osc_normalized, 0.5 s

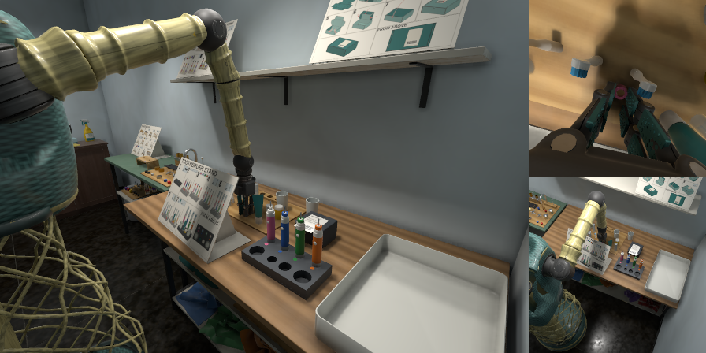R 716 -219 830, 0 0 -100, -6 -100 0, 19. Base. Camera 7 -945 1335, 72 62 -32, 65 -76 -2

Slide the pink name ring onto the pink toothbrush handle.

[-0.038, -0.173, 0.588, 0.000, 0.000, -0.014, 1.00, 0.000, 0.000, 0.000]
